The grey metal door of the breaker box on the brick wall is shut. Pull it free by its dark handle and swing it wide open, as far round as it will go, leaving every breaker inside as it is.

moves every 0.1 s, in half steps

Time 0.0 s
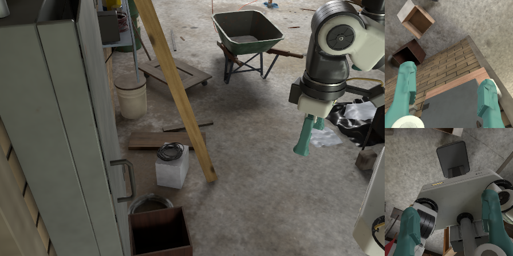C537 R605599443500600500555500584072e668589469 L553599368500600500445500416072e620588359

R502498502 L502498502
hold
L502498500496500503500
L498496498493502506500
L493494497488504511500e507496513
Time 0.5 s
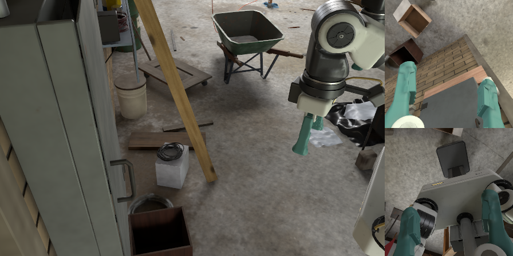C537 R605599443500600500555500584072e668589469 L552599367498600496444496417072e621588360

R504500501 L487494498482504514500
R504500501 L483494497475506515500e509494523
L477492497469508517500e510494529
L470490494463512518500e507494533
L462490493459516519500e505496534
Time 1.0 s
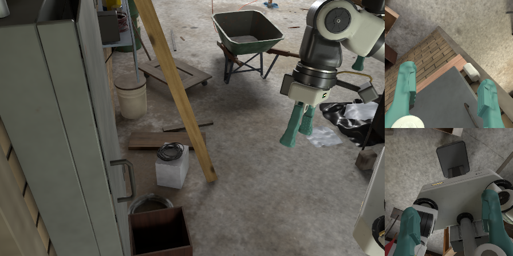C537 R605599443500600500555500584072e668589469 L545597366482594471441466427072e623586366

L454490493452518516500e499496537
L445492493447522513500e493498538
L437496492443526510500e485500538
L429502494442530504500e478502533
L421508494440534498500
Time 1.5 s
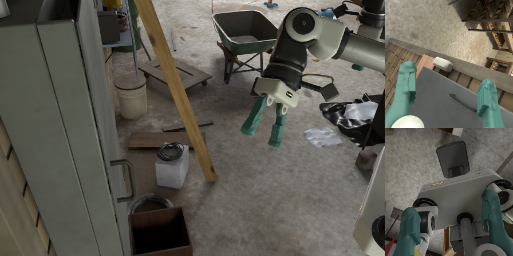C537 R605599443500600500555500584072e668589469 L529597364465569437431435467072e620586376

L411516496439538490500
L407528496440542486500e458506517
L403540495443546481500e456508503
L396556492444552475500e451510490
L401566496452554473500e452512483
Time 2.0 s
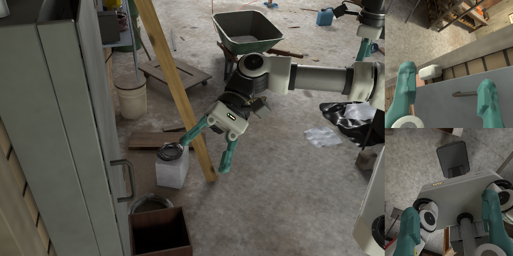C537 R605599444500600500555500584072e668589469 L503608363447542426420448528072e608588380

L412568497458554474500e458514474
L422570499464556473500e462514463
L433568503471556475500e469514455
L444560507474554481500e475514448
L455548511478554484500e483514444
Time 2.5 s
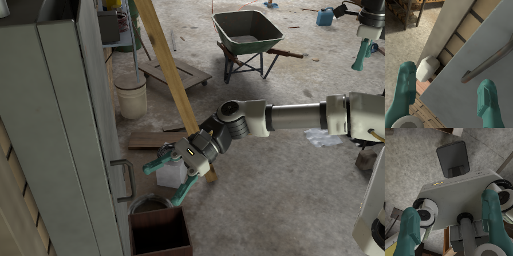C537 R605599443500600500555500584072e668589469 L483625363424537446437480575072e598592370

L466534511482552489500e490512443
L476518511485548495500e499512443
L486504513487544498500e505512444
L492490512488540502500e510512447
L498480511487536507500e513510453
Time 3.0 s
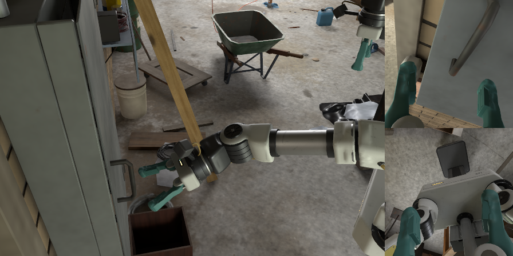C537 R605599443500600500555500584072e668589469 L477628366410534475471493595072e597595355

L504474507489530508500e516510458
L505472505491526508500e515508464
L507472505491522508500e514508471
L509476504493516507500e512506477
L509480502495510507500e509504484
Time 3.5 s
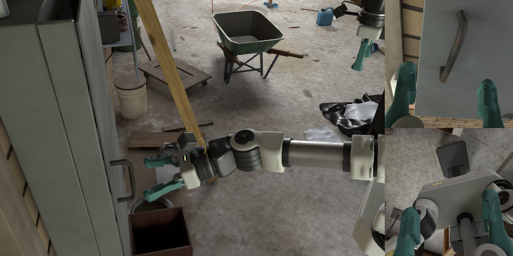C537 R605599443500600500555500584072e668589469 L478622367404527490490499599072e601597347

Le504502491
L504494501
L505496503500502500500
hold
L504498501500500500500
L504498499500500500460
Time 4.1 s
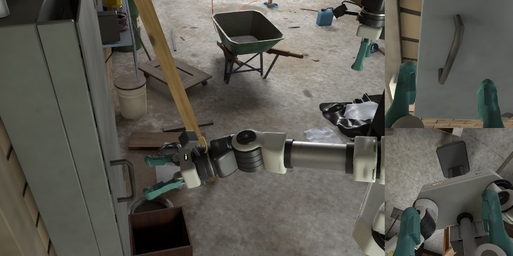C537 R605599443500600500555500584072e668589469 L478622367404526492492500600072e602597346

L487502498500500500460
L462508495500498502460
L456512495
L471510496500500500500
L487502498
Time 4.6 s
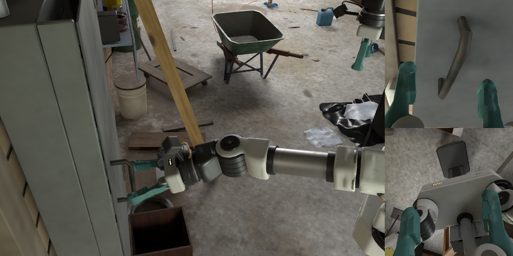C537 R604599443500600500555500584072e668589469 L470624366404526492491500600072e594602344

hold
L508494500500500502460
L508496500500500500460
L509498502500500500470
L511498504
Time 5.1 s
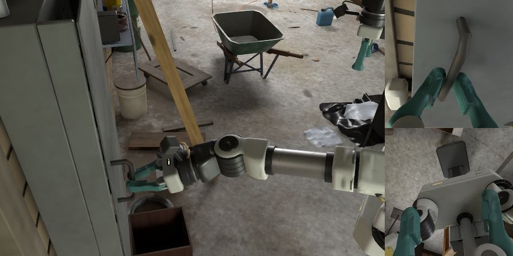C537 R605599443500600500555500584072e668589469 L470624366404526492492500600009e594602345

L522498506
L533498510500502500500
L551498518500504502500
L564498526500504502500
L572498534498506500500
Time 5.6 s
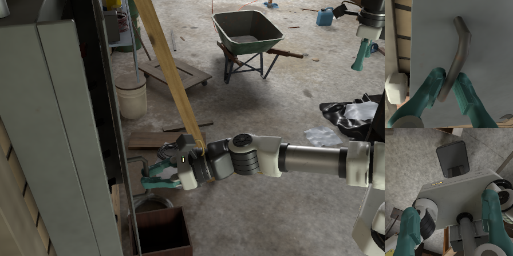C537 R605599443500600500555500584072e668589469 L479624369403525493493499600009e602598345

L578498541498506500500
L579498547500508502500
L578498554500508502500
L577498560500508502500
L574498563500508502500
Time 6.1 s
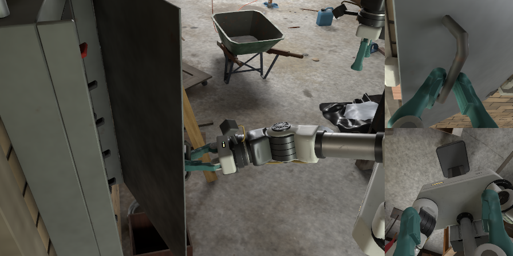C537 R605599443501600500555500584072e668589469 L498624382403523499499500600008e616593346

L568498566500508502500
L565498570500506502500
L562498573500506502500
L562498573500508502500
L552498565500508502500
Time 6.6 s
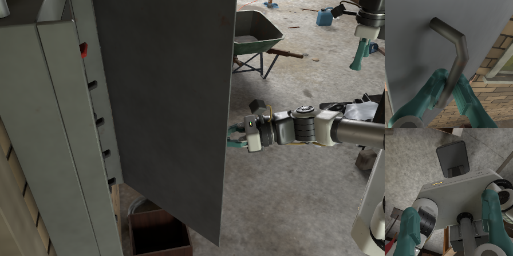C537 R604600444501600500555500584072e668589469 L513624401402522504504500600002e619594344

L543498552500506502500
L531498532
L521498512
hold
hold
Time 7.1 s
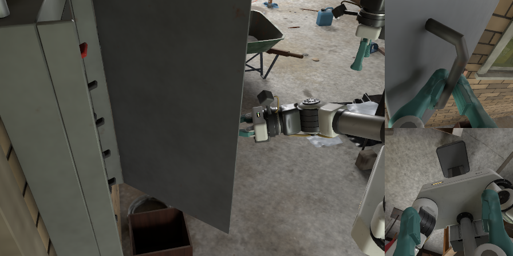C537 R604599443500600500555500584072e668589469 L518624409402521507507500600002e617593346

L508496498500500500500
hold
hold
hold
hold
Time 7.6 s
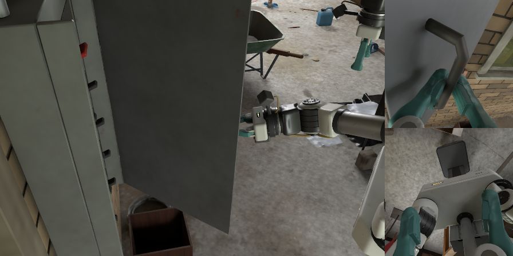C537 R604599443500600500555500584072e668589469 L517624409402521507507500600002e617593346

L506498499
hold
hold
hold
L504498501500500500518
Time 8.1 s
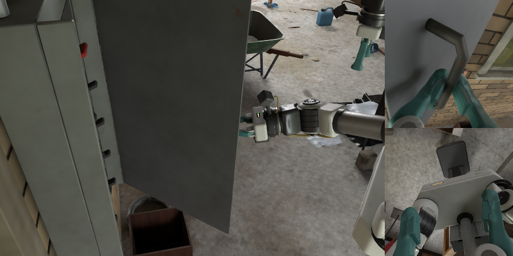C537 R605599443500600500555500584072e668589469 L517624409402521507507500600002e617593347

hold
hold
hold
L504498499
hold
L514496499
